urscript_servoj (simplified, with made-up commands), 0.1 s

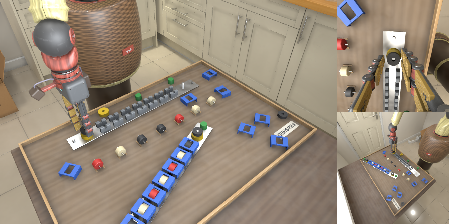R joints 46 25 42 88 0 26 -127, 403 -379 56, -1 1 -100, -99 16 1, 36. Torso joints 368. Base. Camera 940 -641 599, -48 57 -67, 78 63 -2
servoj([0.7970, 0.4335, 0.7323, 1.5334, 0.0063, 0.4489, -2.2151])
rq_move(186)
set_torso([0.368])
set_base([0.000, 0.000, 0.0000])

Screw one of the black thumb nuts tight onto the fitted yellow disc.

servoj([0.7981, 0.4300, 0.7349, 1.5359, 0.0090, 0.4410, -2.4542])
rq_move(220)
